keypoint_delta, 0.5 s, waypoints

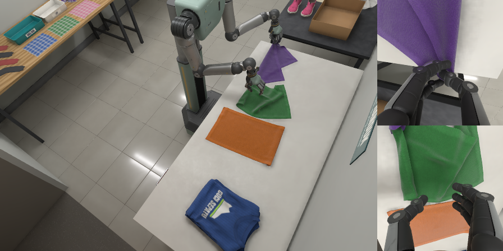R 269 1320 1066, 24 97 -10, 88 -26 -40, 49, tips 0 -35 145, 23 33 147, 0 32 147, -23 33 147. L 517 1408 1623, 20 97 -12, -78 23 58, 1, tips 0 7 143, 23 12 141, 0 -12 149, -23 3 143. Base. Camera 2266, -12 84 53, 99 14 0

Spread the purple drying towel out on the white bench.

R501500500495501502503499499t500499501i500501500m500501499r500500500 L499498466501495560494503564t500482489i500501500m500520492r500503499 B500500500
